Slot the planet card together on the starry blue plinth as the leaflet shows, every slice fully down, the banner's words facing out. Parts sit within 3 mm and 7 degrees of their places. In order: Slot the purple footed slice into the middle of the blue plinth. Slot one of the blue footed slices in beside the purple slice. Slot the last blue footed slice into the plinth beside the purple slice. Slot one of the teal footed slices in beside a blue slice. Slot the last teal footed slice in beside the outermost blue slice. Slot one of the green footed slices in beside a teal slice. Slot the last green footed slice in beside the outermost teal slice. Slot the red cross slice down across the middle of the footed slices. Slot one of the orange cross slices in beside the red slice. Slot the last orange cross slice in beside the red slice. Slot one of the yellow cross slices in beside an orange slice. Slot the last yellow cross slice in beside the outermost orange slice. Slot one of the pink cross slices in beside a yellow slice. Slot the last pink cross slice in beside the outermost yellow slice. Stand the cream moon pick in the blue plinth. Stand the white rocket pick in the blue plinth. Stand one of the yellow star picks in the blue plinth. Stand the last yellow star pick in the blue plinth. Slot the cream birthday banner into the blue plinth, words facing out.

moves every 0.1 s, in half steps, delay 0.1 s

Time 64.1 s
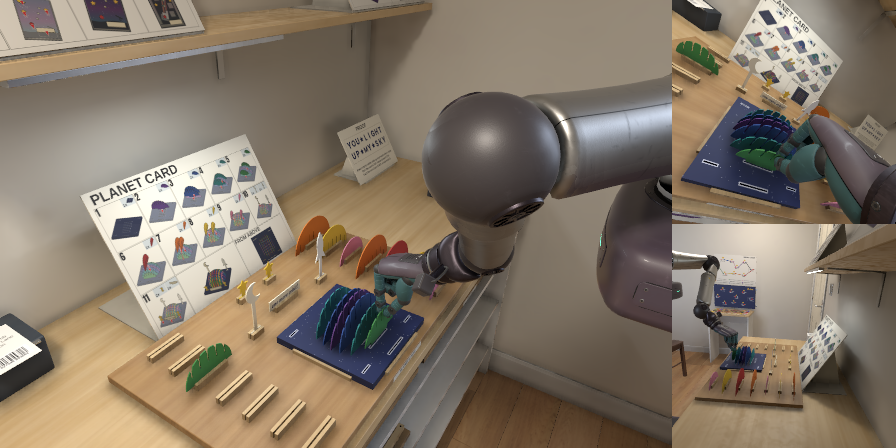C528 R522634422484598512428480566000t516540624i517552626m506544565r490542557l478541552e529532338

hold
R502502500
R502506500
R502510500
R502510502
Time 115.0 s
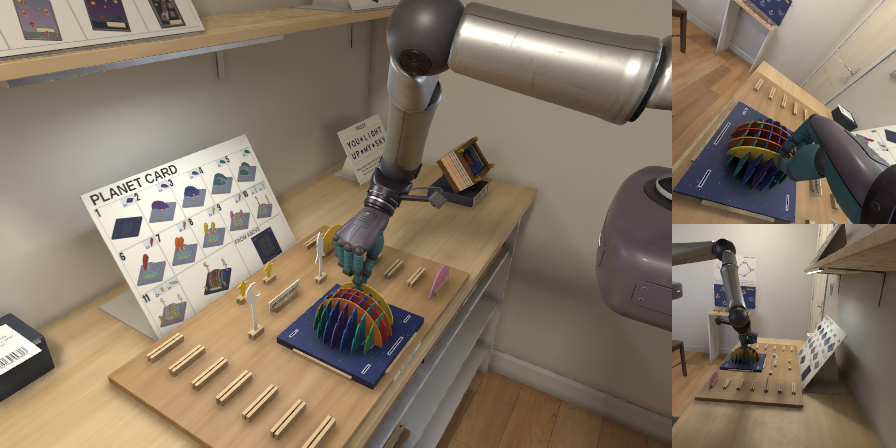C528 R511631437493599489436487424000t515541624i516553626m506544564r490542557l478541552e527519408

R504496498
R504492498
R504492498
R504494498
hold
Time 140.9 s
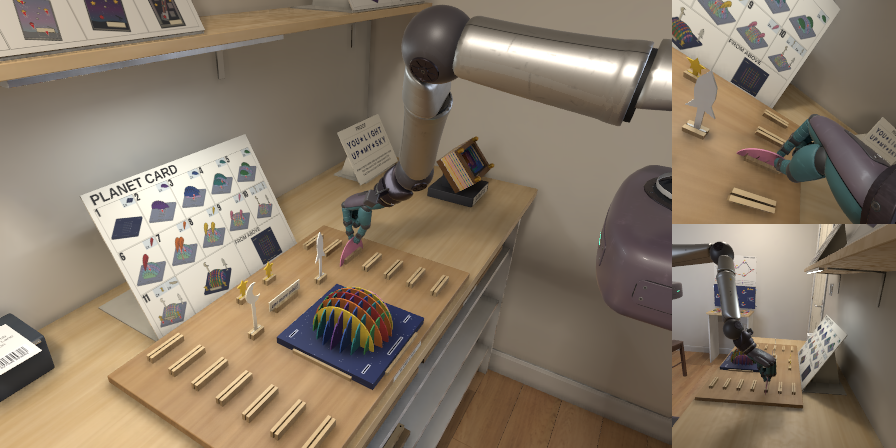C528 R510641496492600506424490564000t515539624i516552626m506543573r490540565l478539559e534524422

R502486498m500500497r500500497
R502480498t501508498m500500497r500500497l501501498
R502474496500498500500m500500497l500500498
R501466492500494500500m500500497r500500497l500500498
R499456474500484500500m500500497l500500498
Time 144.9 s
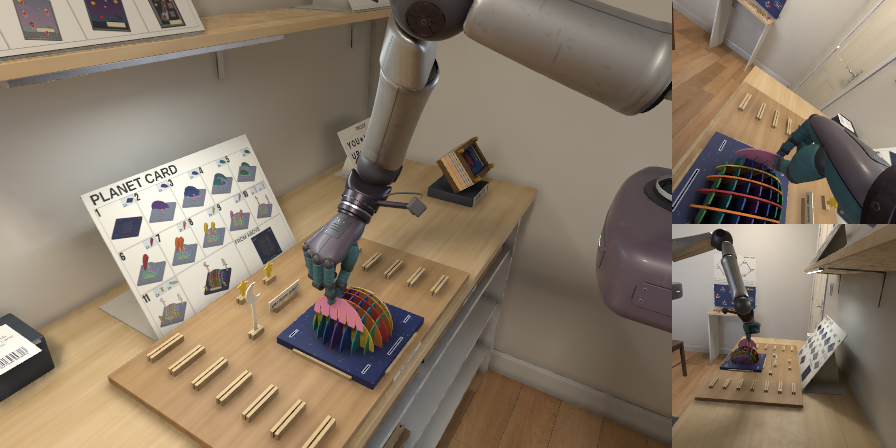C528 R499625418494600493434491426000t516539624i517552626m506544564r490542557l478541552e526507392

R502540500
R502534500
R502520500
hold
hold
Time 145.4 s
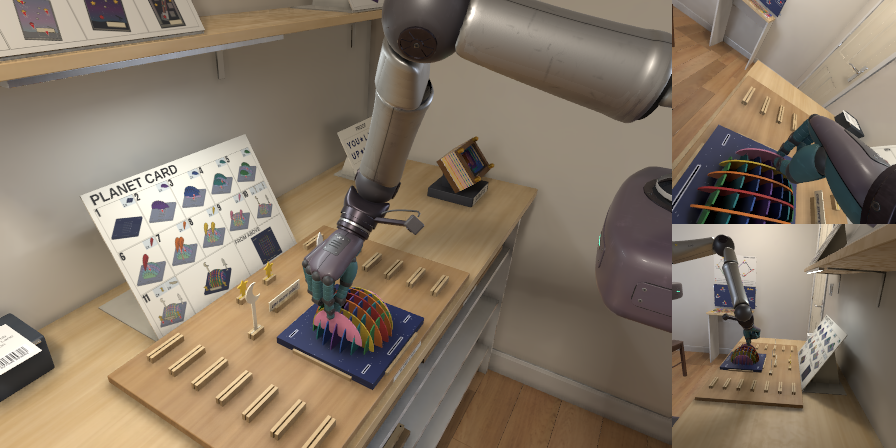C528 R498633418494600493434491426000t516539624i517552626m506544564r490542557l478541552e524513394

hold
R504500500t501504499i500497499
R502502500t500499500i500499500
R502500500t500498500i500502500
R502496500t500495500i500504500
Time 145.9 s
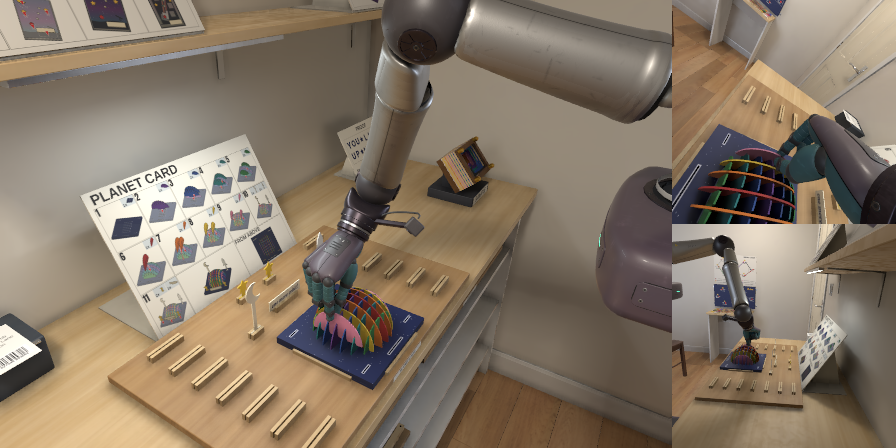C528 R498633418494600493434491426000t516539624i517553626m506544564r490542557l478541552e524513394

R502488498t500488500i499512499m500500502r500500502l500500502
R502478498t499487500i498513498m500499506
R502466500t499486500i498511498m500499507r500498506l501498505e501482486
R502456502500502500500t499488501i499505500l501499504e504474484
R494446503500510500500t499490501i499501501m500499503r500499504l500500503
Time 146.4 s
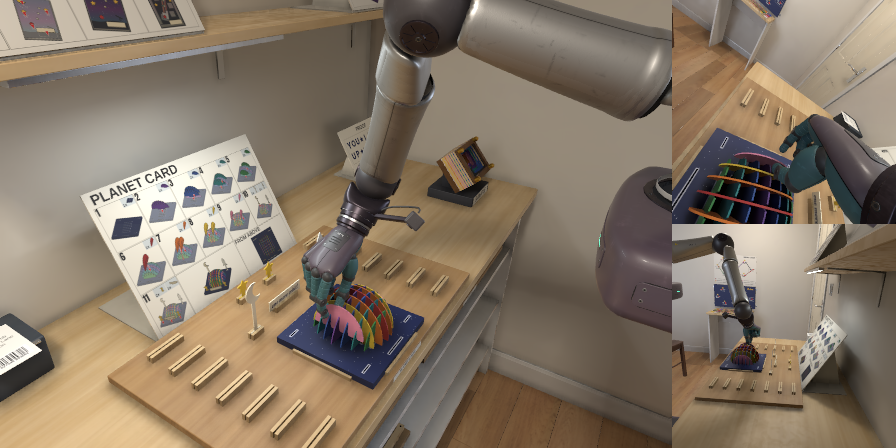C528 R498630417494600493434491426012t515527623i516565624m506543571r490541562l479540556e525511393

R483438504500522500500m500500502r500500502l500500502
R469432505500542502500t500505501m500500502r500500502
R455432507500560502500t500508500
R445438510498572502500m500501501l501500501
R438446512498578500500t500504500m500501501r500500501
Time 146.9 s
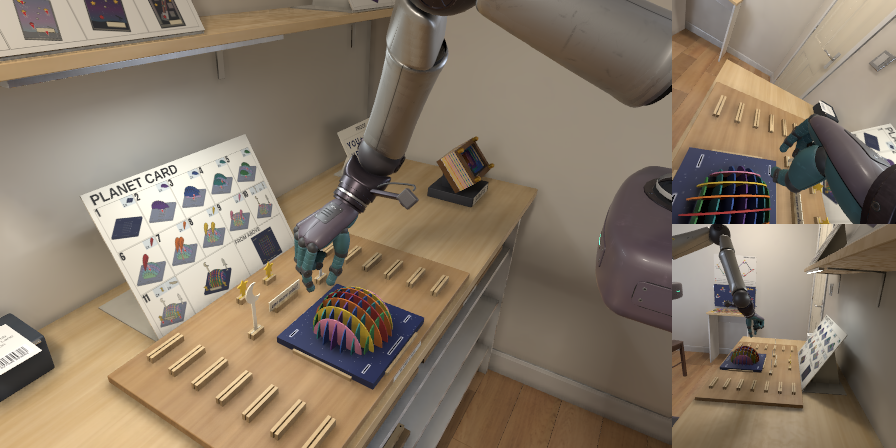C528 R492617419492600495417490445013t515526625i515565625m506543573r490540565l478539559e527500388

R438458514500582500500
R438468512500582500500e514466443
R438480512500582500500e507482438
R436492511500582500500
R434504513502582500500
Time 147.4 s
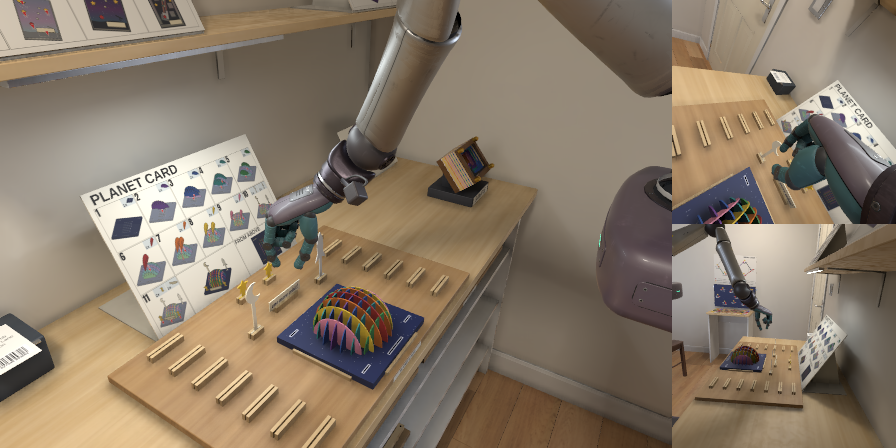C528 R477609422490600500401490507011t515529625i515565625m506544574r490540566l479539559e531490376

R436518511502582500500
R440532512502578500500
R447542508502570502500
R459548506502552502500
R474548503502534500500
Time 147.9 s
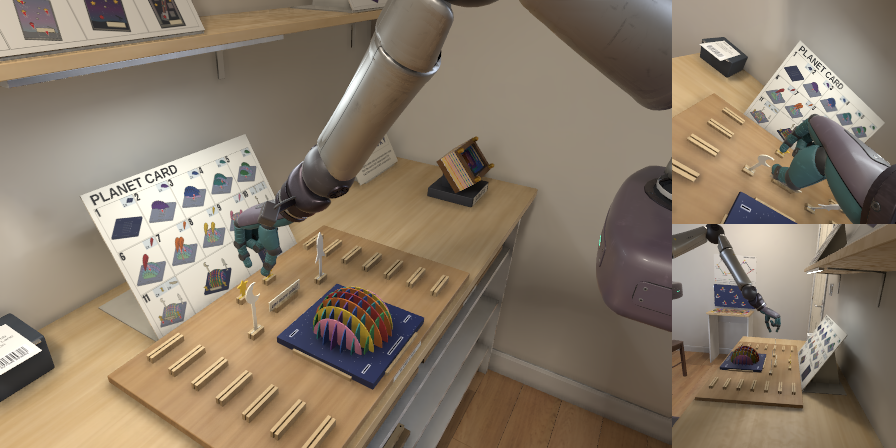C528 R465615424491600504417490554011t515529625i515565625m506544574r490540566l479539559e528496367

R488540503
R498528502
R502514502
hold
R502500500500500502500
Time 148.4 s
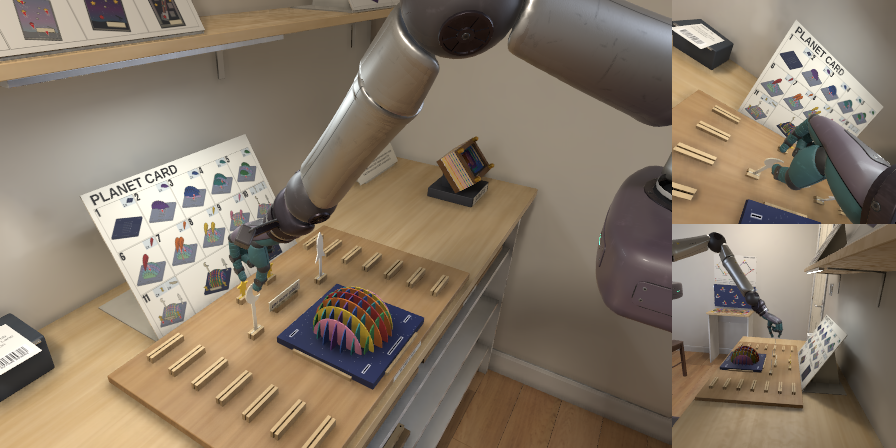C528 R463622425492600506423490563011t515529625i515565625m506544574r490540566l479539559e525506362

hold
hold
hold
R502526500500502500500t500505500i500495500
R500550500
R500552500t500506500i501495500
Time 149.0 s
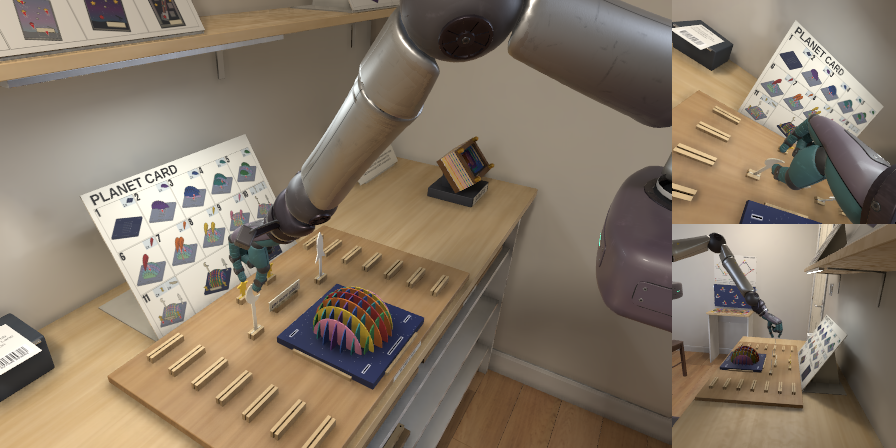C528 R462624425492599506423490563007t515531625i515563626m506544574r490540566l479539559e524510361

R500532502t500505500i501494500
R504512502t500505500
Rt500505500i500494500
Rt500506500i501494500
R502498500t500503500
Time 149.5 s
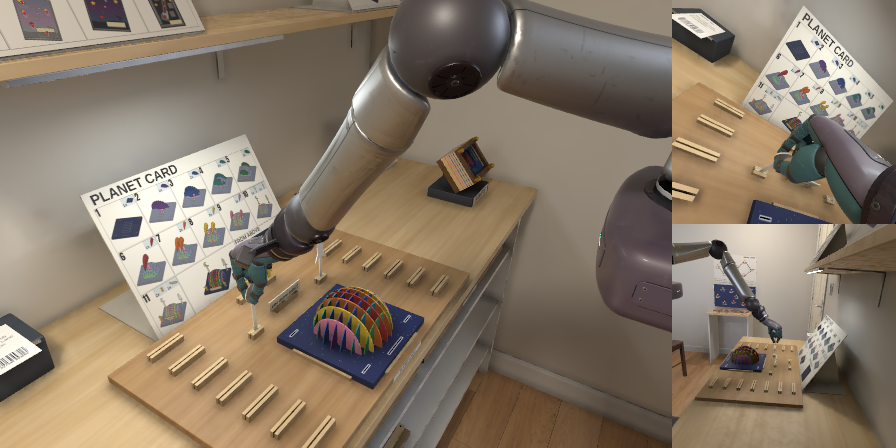C528 R462630425492599506423490564000t515538625i516555626m506544574r490540566l479539559e523514360

Rt500505498i501495498m500500499r500500499l500500499
Rt501507497i501494497m500500497r500500497l500500497
R502496500t501508497
R502492500t501510497i501492497m500500497r500500497
R502484500i501492498m500500497r500500497l501501498
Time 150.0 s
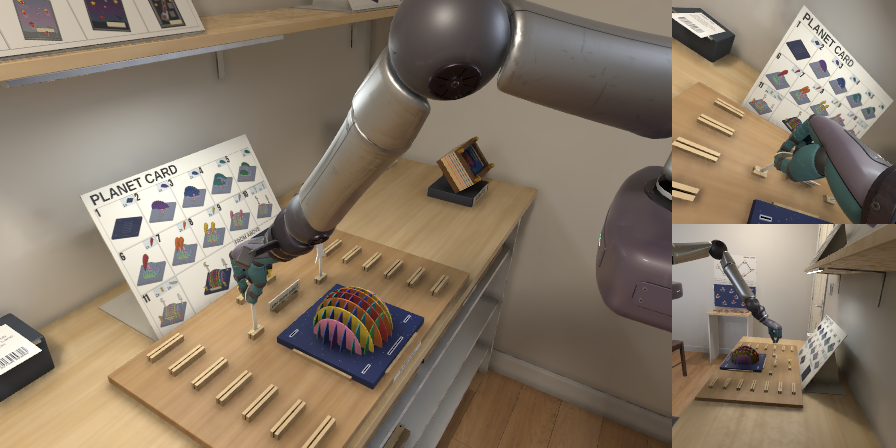C528 R462630425492599506423490564000t515540624i517553625m506544572r490540563l479539557e523514360

R502478502m500500497l501501498
R504472502m500500497r500500497l501501498
R506466501m500500497l500500498
R512456499
R524448497m500500497r500501498l500501498
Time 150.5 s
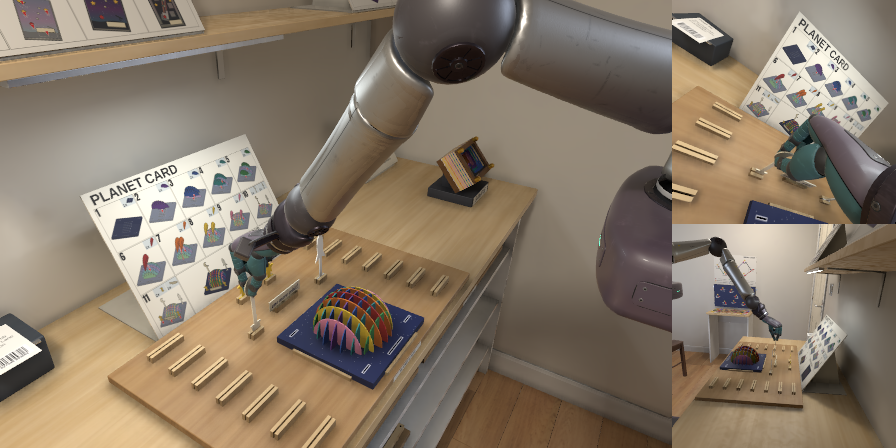C528 R462626425492599506424490564000t515541624i516553626m506544567r490540560l479540554e524510361

R551452493e521454476
R573464490
R586490489m500501500r500501499
R584514489
R563532493
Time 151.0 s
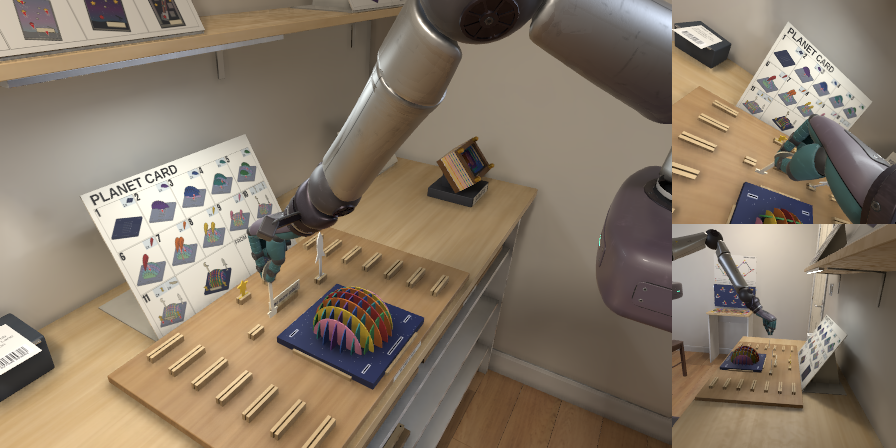C528 R472617423491599506424490564000t515541624i516553626m506544564r490541558l479541552e528502355

R539538496
R518532500
R508524499
hold
hold
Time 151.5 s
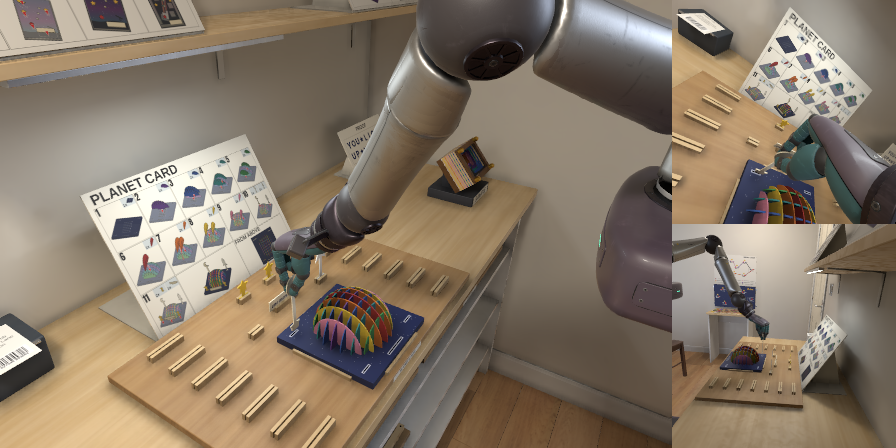C528 R481624422492599506424490564000t515541624i516553626m506545565r490542557l479541552e527508351

R502500500
hold
hold
R504500498502500504500
R504500498503502508500
R506498499
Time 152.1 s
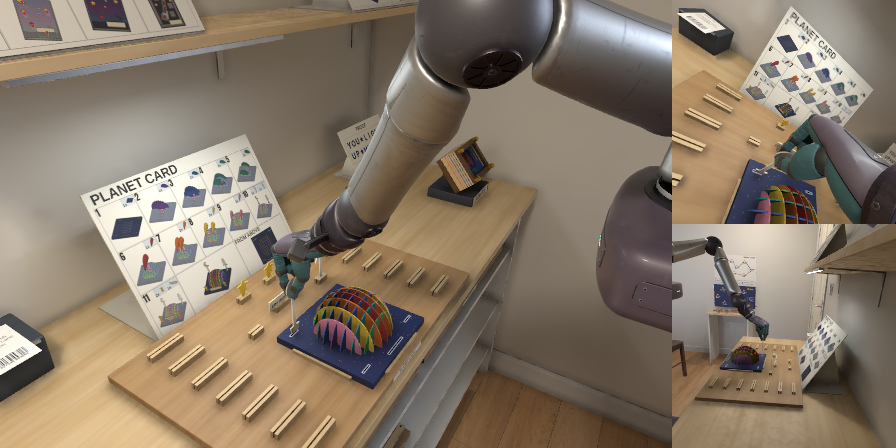C528 R481625422490599507424488564000t515541624i516553626m506545565r490542557l479541552e527510349

hold
hold
hold
R502498500
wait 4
R502502500
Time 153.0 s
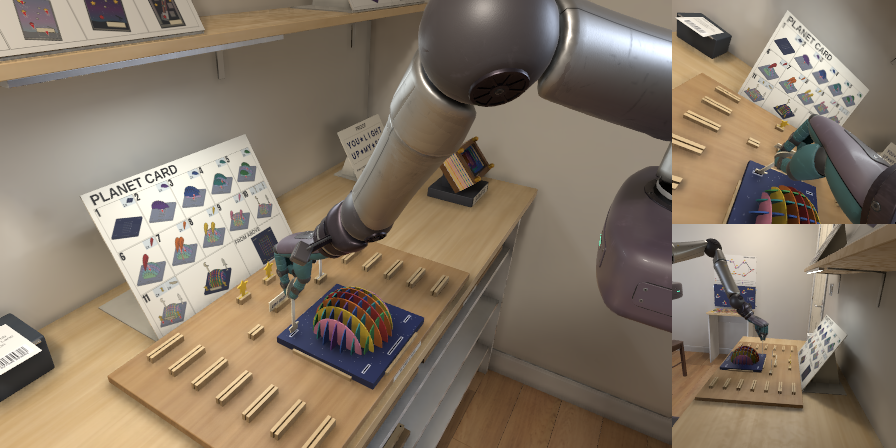C528 R481625421488599507424486564000t515541624i516553626m506545565r490542557l479541552e527512347

R502504500
R502508500
R502508500
R502508500
R502508500t502508498i501491497
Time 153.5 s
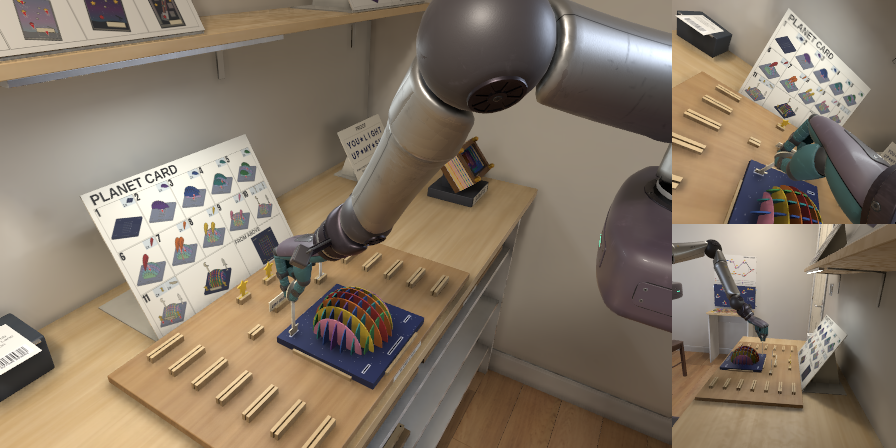C528 R481626421488599507424486564000t515541624i516553626m506545565r490542557l479541552e527513347

R504508500
R504508500
R504506500
hold
hold
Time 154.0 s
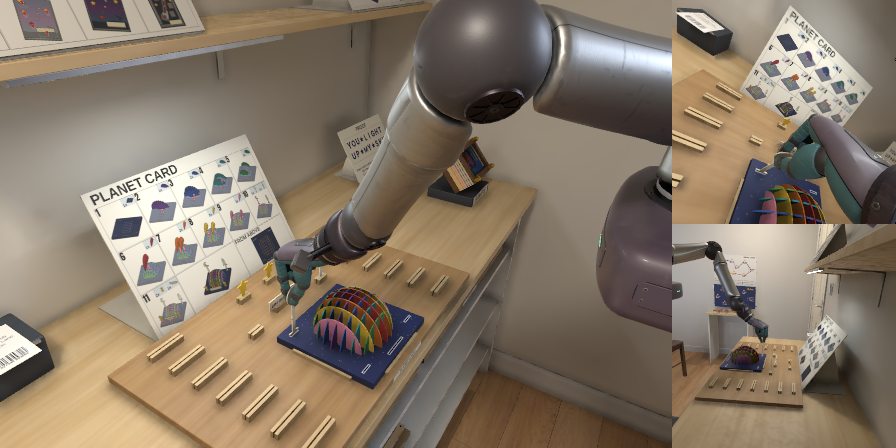C528 R481628421488599507424486564000t515540625i516553626m506545565r490542557l479541552e527515347

hold
R502500500t501507498i501494498
Rt500502499i500498499
Rt500499500i500501500
R502496500t500497500i500503500
R504486500t500495500i499505500
R504476502t500488499i498513499m500500502r500499504l500498502e504484500
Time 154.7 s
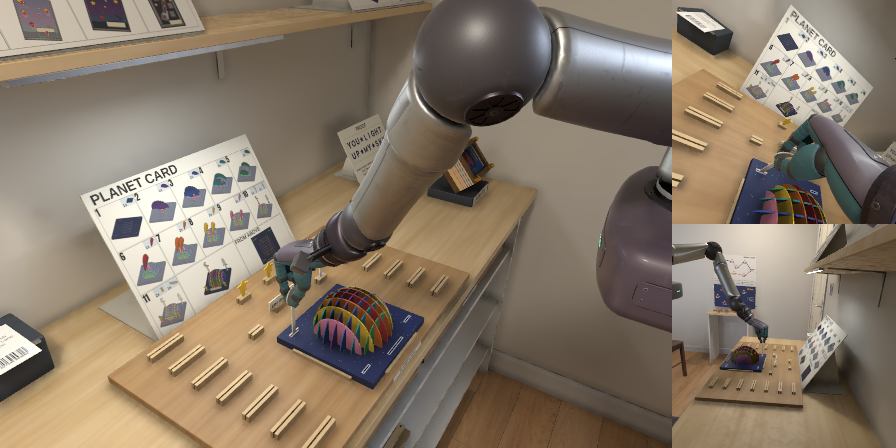C528 R481628421488599507424486564000t515538625i516554626m506545565r490542557l479541552e527515347

R504464502t500491500i499510500m500499507l501498503
R502456502l501498503
R503444506t500499500i500501500m500501504r500500502l500499505
R508436521m500500502r500500502
R515432552m500500502r500500502
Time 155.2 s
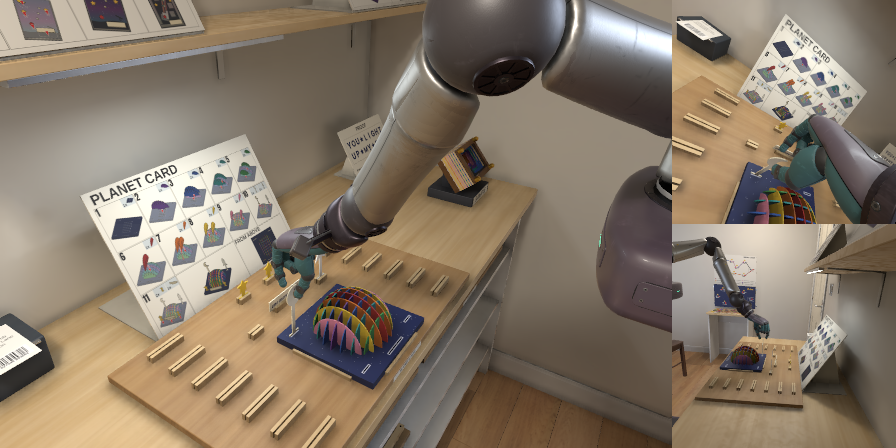C528 R481620422488599508424486564011t515529625i515565626m506545571r490541562l479539557e529505348

R521432585498498498500r500500502e505426589
R528446620m500500502r500500502
R531464640498498496500r500500502l501500501
R534490650e493486644
R536508651498498498500e493510642
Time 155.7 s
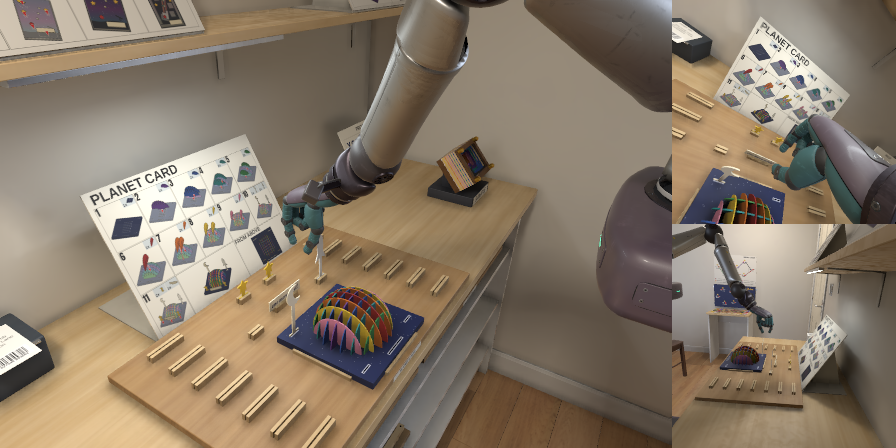C528 R485609443490599507424488563010t515529625i515565625m507544574r490541565l479539559e529494372

R534528636498498498500
R530538618
R522542581
R513540550
R508532521
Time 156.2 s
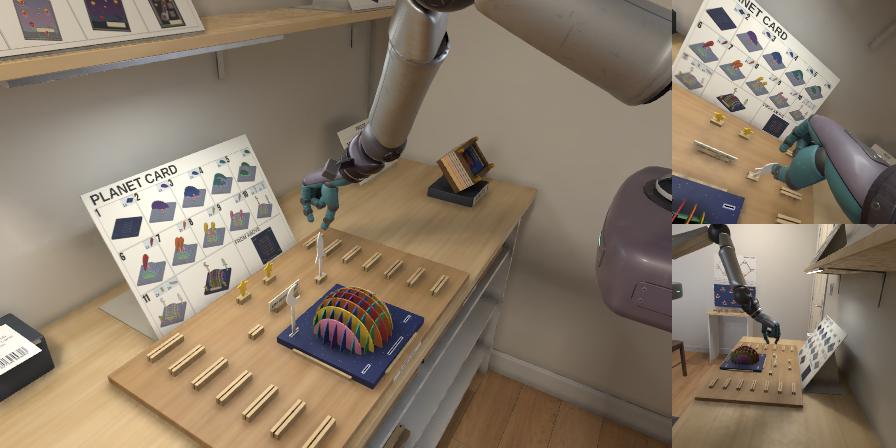C528 R491616468491599506423490563010t515529625i515565625m507544574r490541565l479539560e528501394

R503522508
R502512502
hold
hold
hold
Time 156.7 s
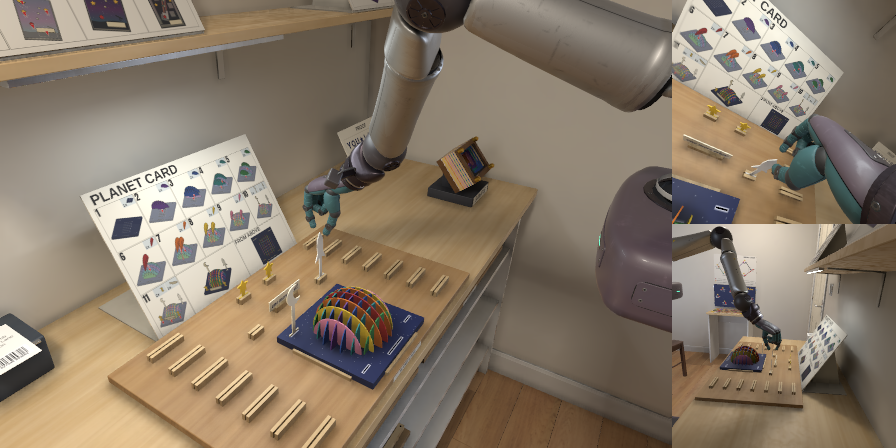C528 R492619470491599506423490563010t515529625i515565625m507544574r490541565l479539560e527505395

R502532500t500506500i500495500e488536499
R502562500500502500500e482560500
R502564500i500495500e482564500
R502540500t500505500i501495500
Rt500505500i501495500
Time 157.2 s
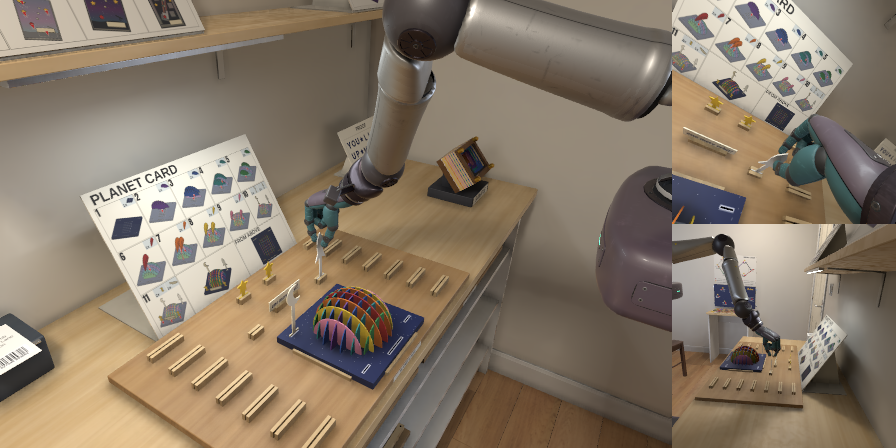C528 R491629470492599506423490564001t515535625i516559626m507544574r490541565l479539560e524513395

Rt500505500i501495500
Rt500505500i500495500
Rt500505500i500495500
Rt500504498i500496498
Rt501507497i501493497m500500497r500500497l500500498
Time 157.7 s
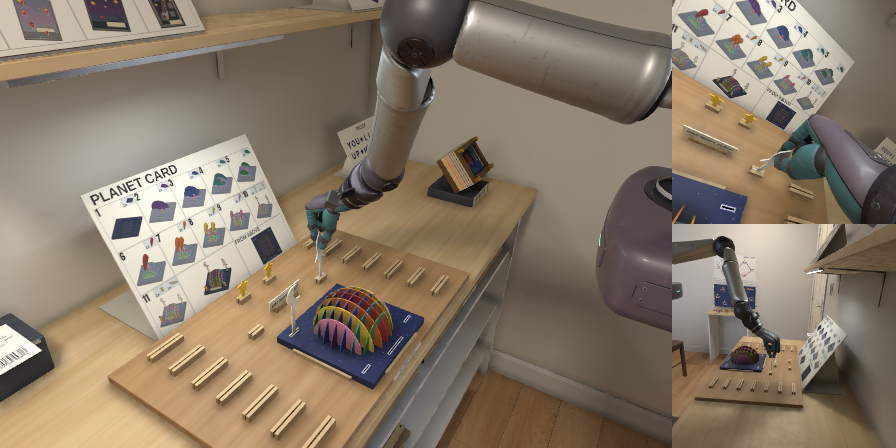C528 R492629470491599506423490563000t515540625i516554626m507544574r490541565l479539560e524514395

R502498502
R502492502t501509498i501492498m500500497l501500497
R502486500m500500497r500500497l501500497
R502480500500500500500m500500497
R502472500t501509497m500500497r500500497l500500497
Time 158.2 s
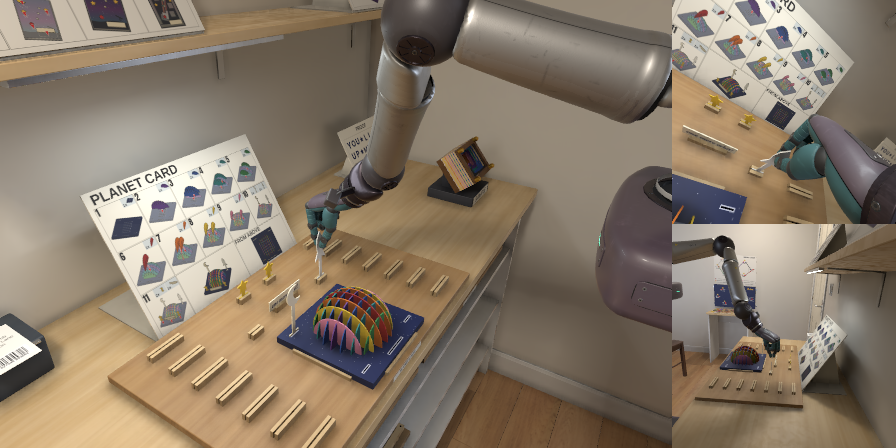C528 R492628470491599506423490564000t515541625i516553626m507544570r490541561l479539556e524513395

R504466498
R509456493m500500497r499501498l500501498
R516446482
R531448459e508452459
R543458440m500500498r500501499l500501499
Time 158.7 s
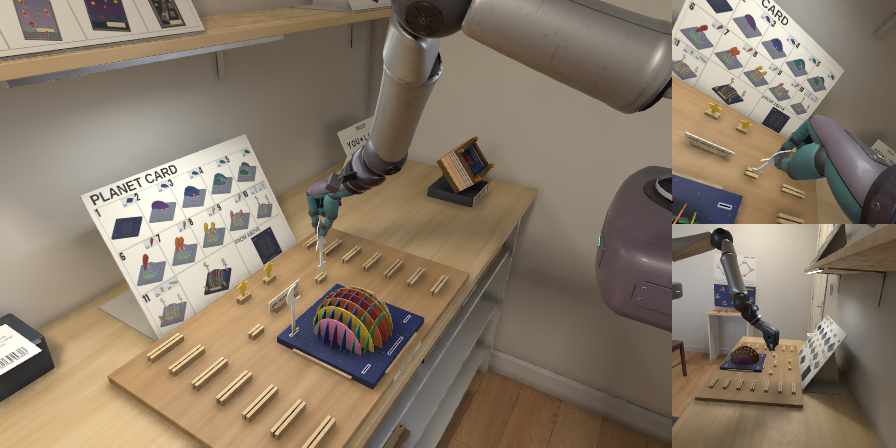C528 R493618467491599506423489564000t515541625i516553626m507544566r490541559l479540553e526503392

R550484429
R547506433
R536528449
R521536470
R511532487
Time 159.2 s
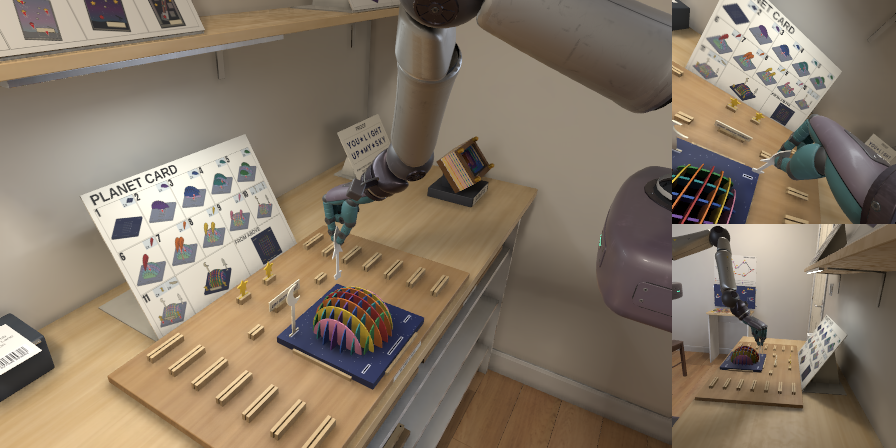C528 R501619455492599506423490563000t515541625i516553626m507544564r490542558l478540552e525503381

R506524497
hold
R502506500
hold
hold
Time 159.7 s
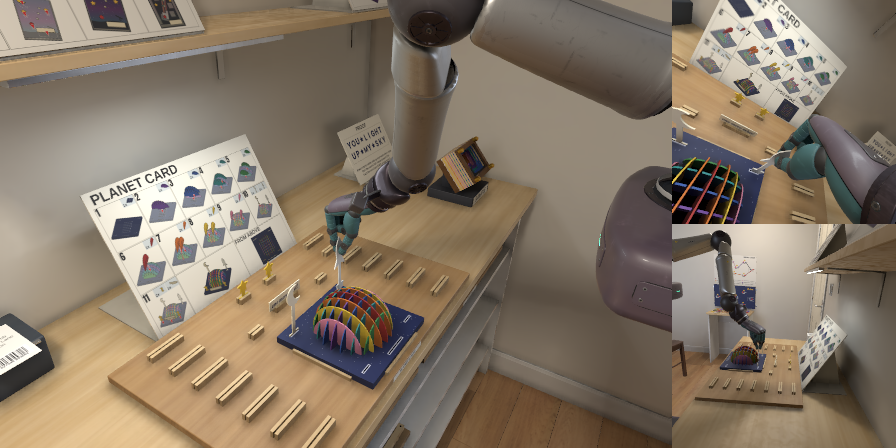C528 R502623454492599506423490563000t515541625i516553626m507544564r490542558l478540552e524506381

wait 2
R504502500502500504500e495516491
R506506499503500506500
R506510499503498506500
R504510498
R504512500
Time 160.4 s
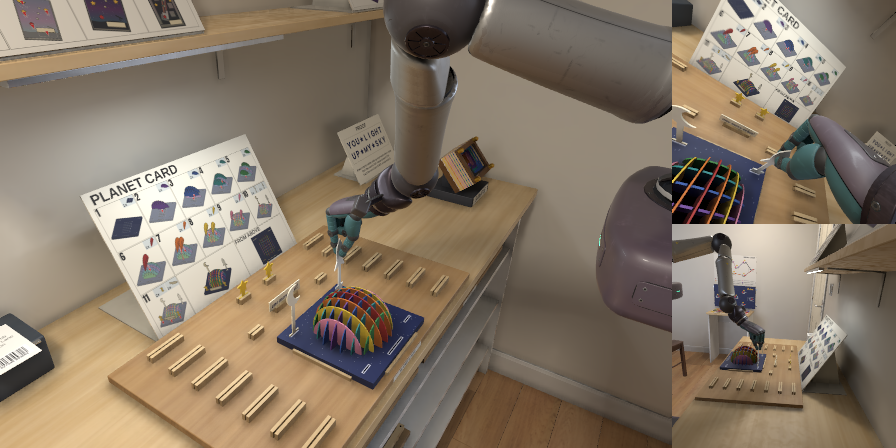C528 R502624454489599507423487563000t515541625i516553626m507544564r490542558l478540552e523509380

R504512502
R502512502
R502512500
R502498500
R504496500
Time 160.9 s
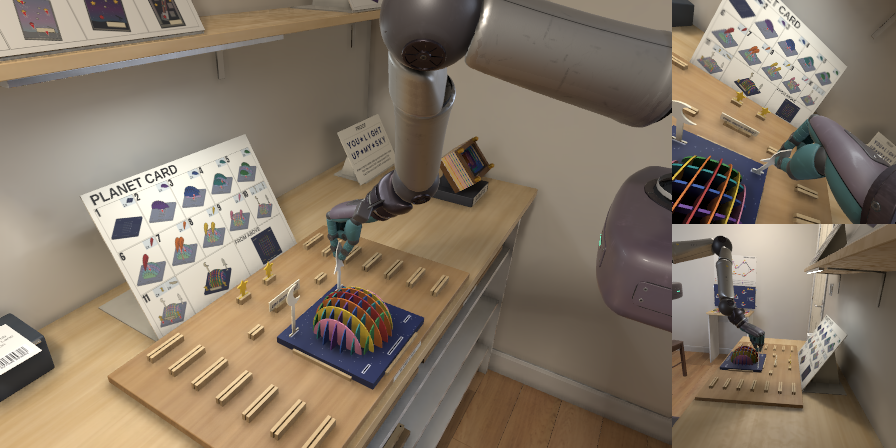C528 R502626454488599508423486563000t515542624i516554626m507544564r490542558l478540552e522512380

hold
hold
hold
hold
R502494498500502500500
R502490498
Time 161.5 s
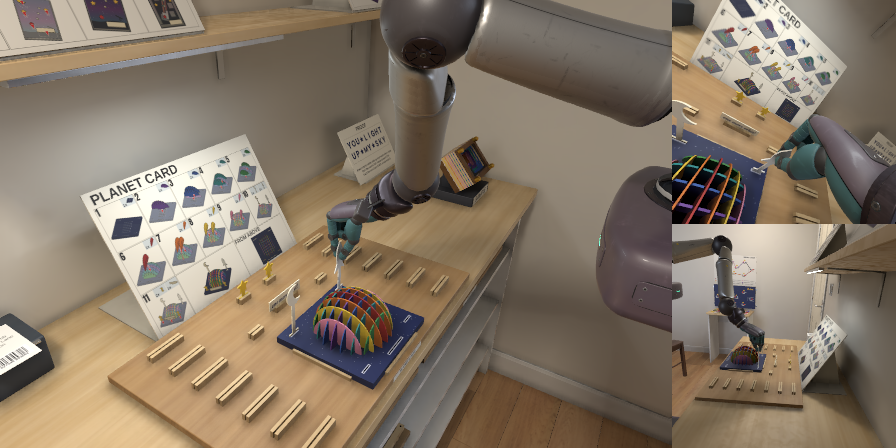C528 R502626454489599508423486563000t515542624i516554626m507544564r490542558l478540552e523511380

R502488498t501507498l500501500
hold
hold
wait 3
R502502500
R502504502
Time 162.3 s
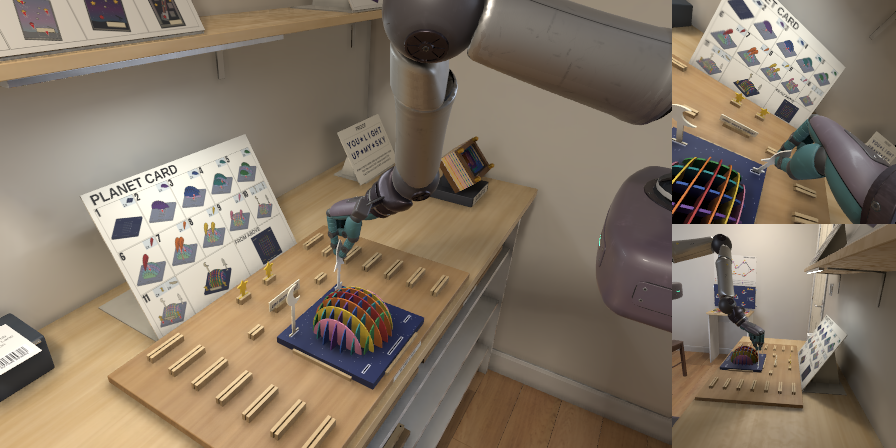C528 R502624454489599508424486563000t515541625i516554626m507544564r490542558l478541552e523510379

R502508500
R502508502
R502510500
R502510500
R504510500
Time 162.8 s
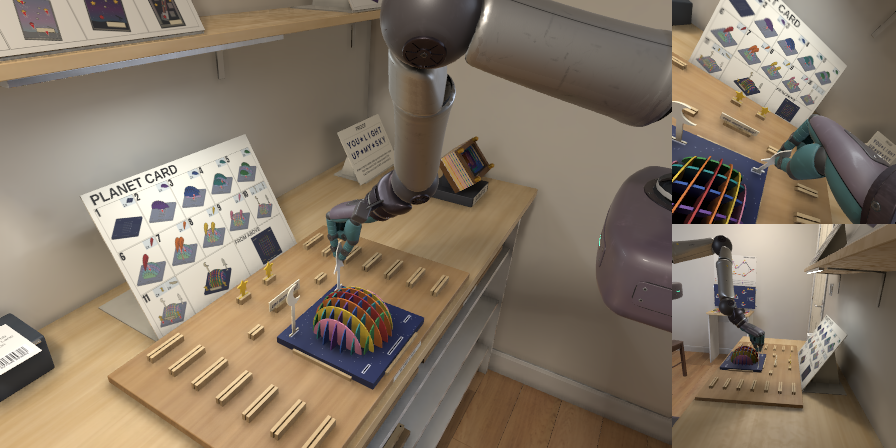C528 R502626454489599508424486563000t515541625i516554626m507544564r490542558l478541552e523512380

R504508500
hold
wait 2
Rt501505498i501493497
R502500500t500502499i500498499
Rt500499500i500501500
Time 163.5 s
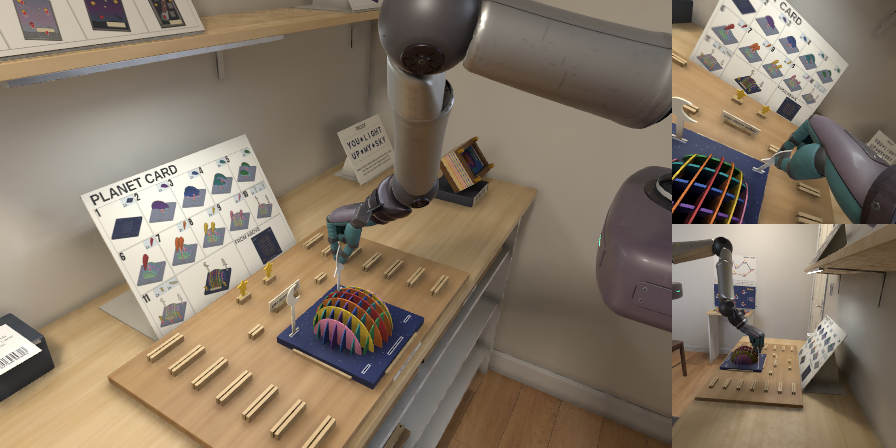C528 R502628454489599508424486563000t515541625i516553626m507544564r490542558l478541552e522513380

R502496500t500497500i499503500
R502488500t500495500i499505500
R504476500t501487500i499512499m500499504r500498503l500499502
R504466500t500490500i499510500m500500504r500497504l501498505
R502456500t500494500i499506500m500500503r500499506e511462493
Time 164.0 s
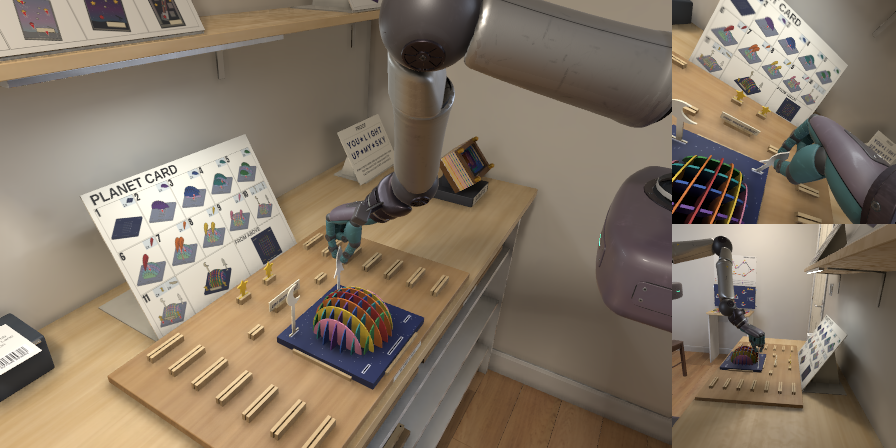C528 R502626454489599508424486563002t515535625i516559626m507544565r490542558l478541553e523511380

R496444500m500498504l500500503e515450492
R488438501i500499500m500498504r500501503l500500502e519444492
R456446499r500500502l500500502
R420466496498500498500m500500502r500500502
R380494493
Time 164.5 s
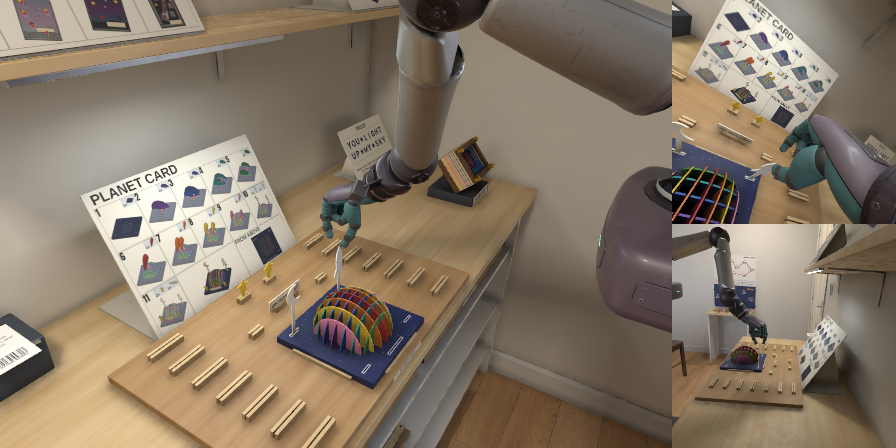C528 R500615454489599508424486563010t515529625i515565626m507542571r490540565l478540558e526501378

R354516493m500501502
R344540491498500498500
R344556489498500498500
R362572491m499501501
R384582492500500498500
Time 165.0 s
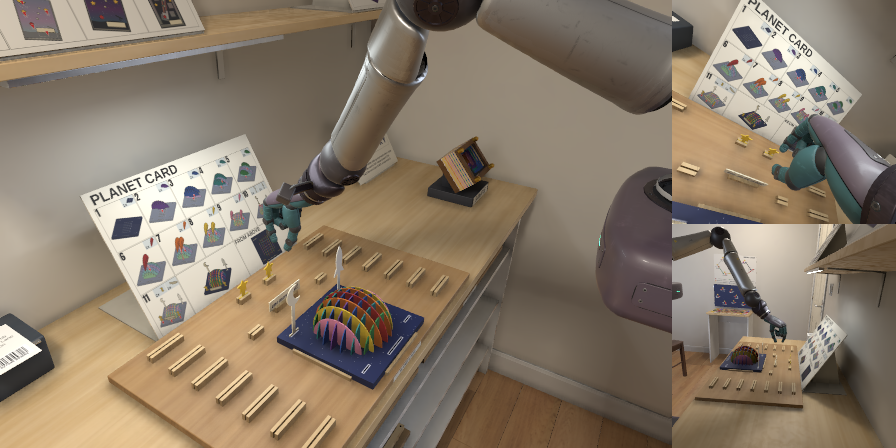C528 R467621452491599506423489563010t515529625i515565626m507543573r490540566l478540559e524507387

R424578494
R460566498
R488548499
R498532500
R502516500
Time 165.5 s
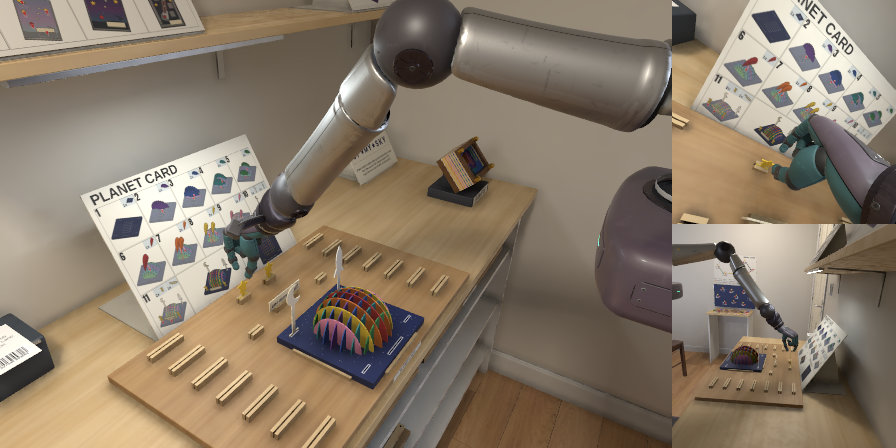C528 R454635451493600506423490563010t515529625i515565626m506543574r490540566l478540559e522520391

hold
hold
hold
R502518498t500506500i500494500
R502534496
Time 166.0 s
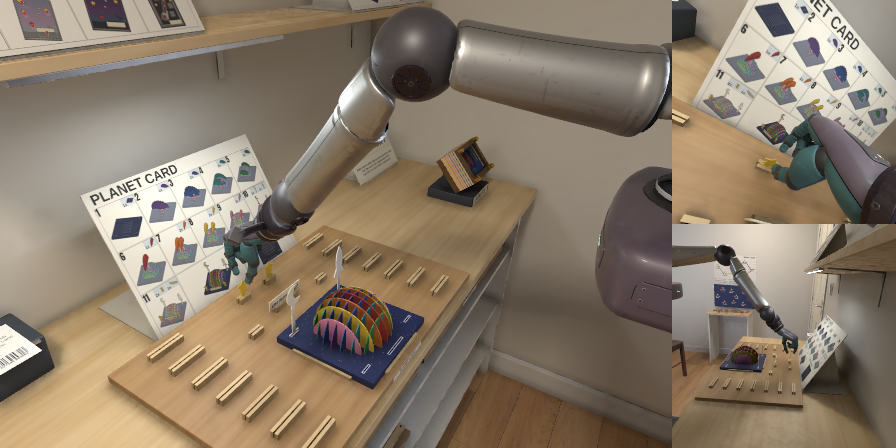C528 R453637451492599506423490563009t515530625i515564626m506543574r490540566l478540559e522523391

R502536496t500506500i500494500
R504524498t500505500i501494500
Rt500505500i501494500
Rt500505500i501493500
Rt500506499
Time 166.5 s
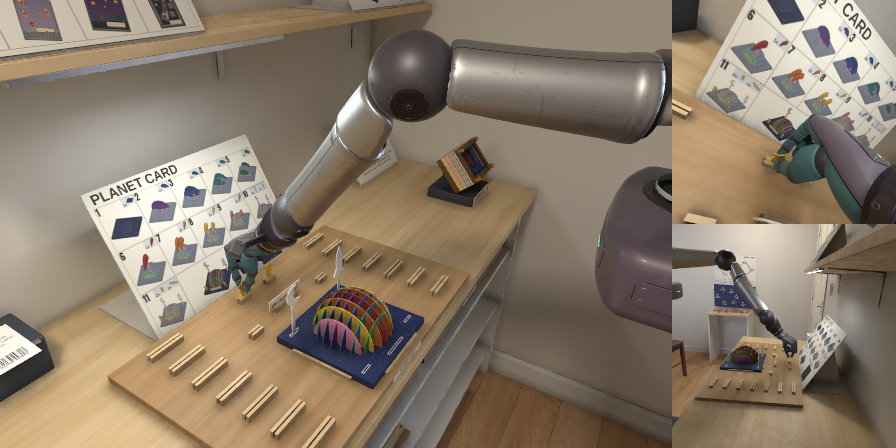C528 R454643451492599506423490563000t515538625i516555626m506543574r490540566l478540559e521528390

Rt500503499i500496499
Rt501507497i501493497m500500498r500500498l501500499
Rt501508497i501492497m500500497r500500497l501500497
R502496500i501493497
R504492500i501494498m501500497r500500497
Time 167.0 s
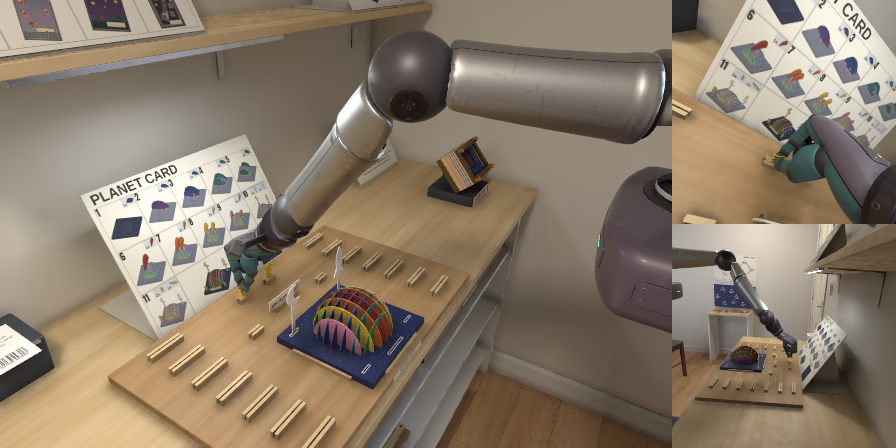C528 R453643451492599506423490563000t515539624i517551625m506543571r490540563l479540557e521528390

R504486500i501495498m501500497r500500497l500500498
R504480500m500500497l500500498
R504468500m500500497r500500497l500500498
R504456498m500500497l500501498
R506446497
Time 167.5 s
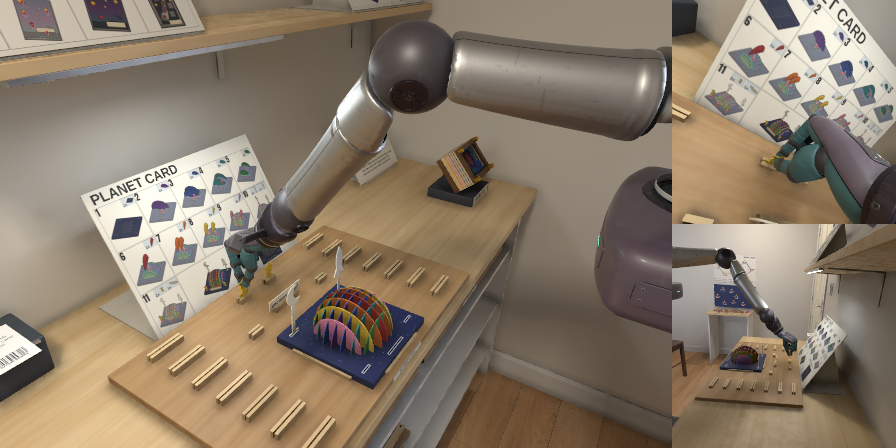C528 R454639451492599506423490563000t515539624i517551625m506543567r490540560l479540554e521526390

R513432491m500501498r500501498l500501498
R533412477e512414465
R555396458e517398435
R579396438m500500499r499502499
R599408422
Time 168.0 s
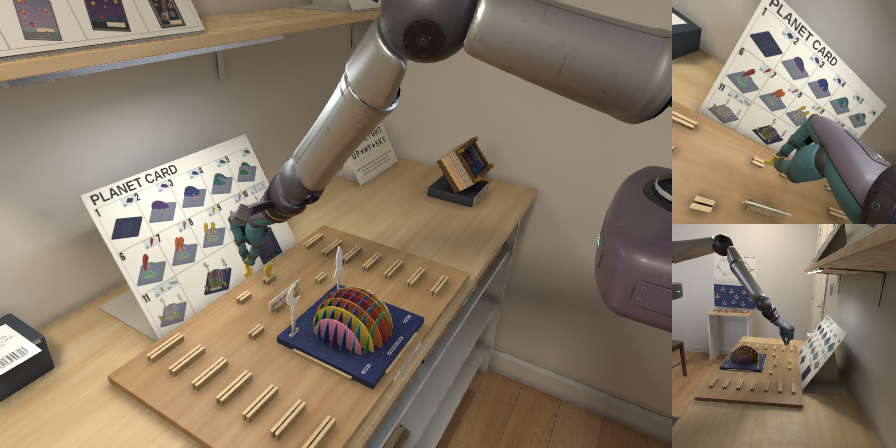C528 R459623447492599506423489563000t515538624i517550625m507544565r490541558l478541552e523511384

R612430411
R621450406
R625474403e538472369
R627492401e538494369
R627514401e536518369
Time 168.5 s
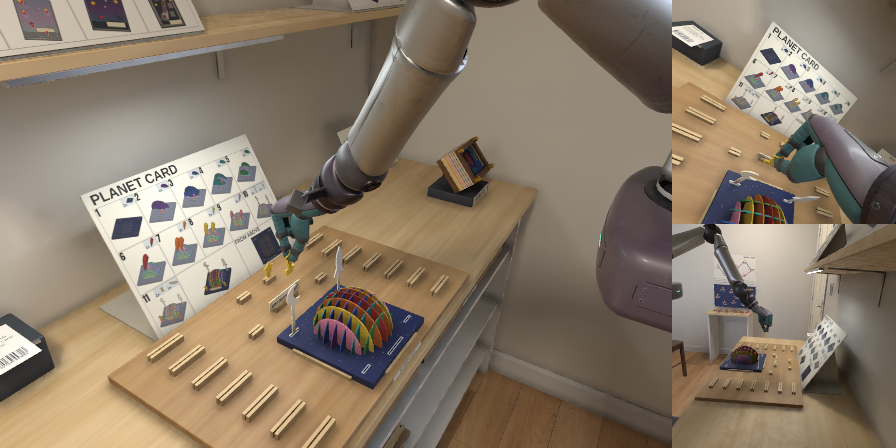C528 R485611425492599506423489563000t515538624i517550625m507544564r490543557l478541552e532495353

R625532403e535540375
R618554408e531568381
R607572417e528590390
R588588433t502509497i500496498e522608408
R566594451e518614429
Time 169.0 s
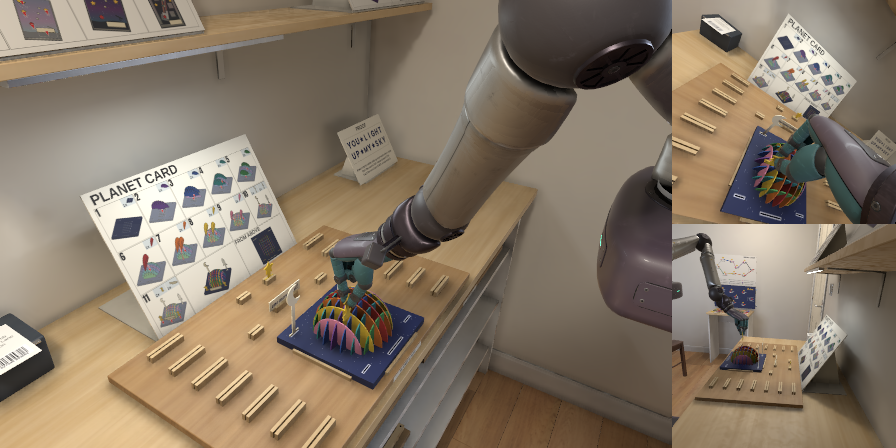C528 R508622405492599506423490563000t515538624i517550625m507544564r490543557l478541552e538510328

R539584472
R521564488
R508544497
R504528500
hold
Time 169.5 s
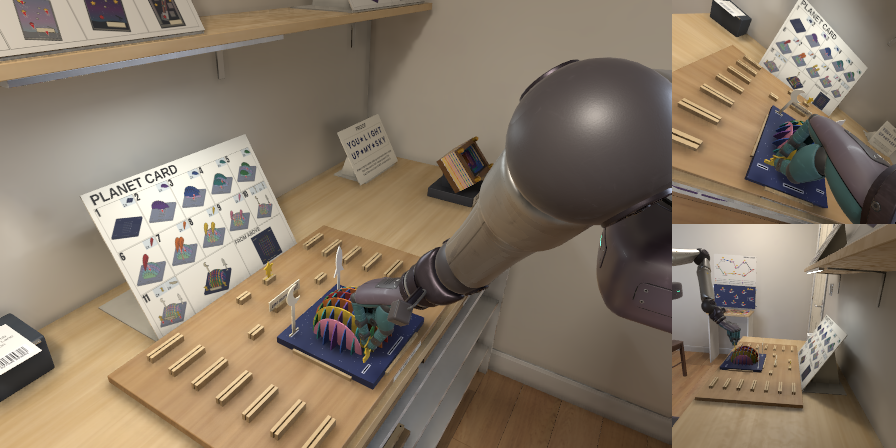C528 R513635402492599506423490563000t515538624i517550625m507544564r490543557l478541552e539524322

hold
R502500500
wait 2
R500500500497506494500
R498500500495508489500
R496500500495508489500
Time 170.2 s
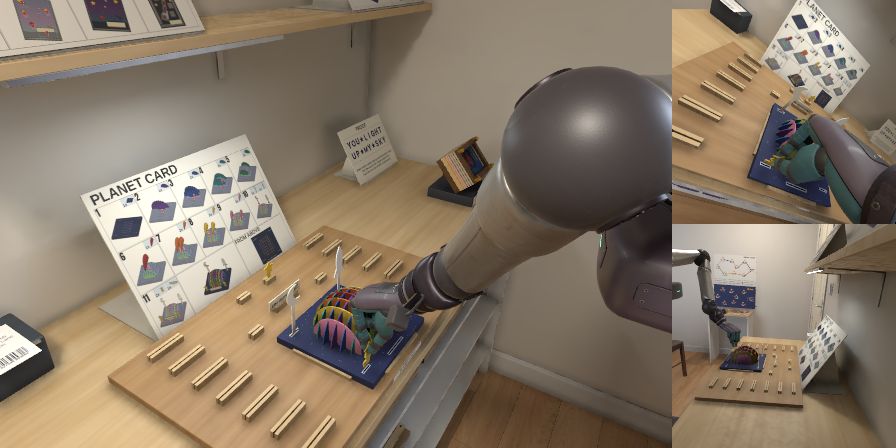C528 R513637402495600505425493565000t515538624i517550625m507544564r490543557l478541552e537523324

R498502500
R500502500
R502502500
hold
Rt503509497i500497499
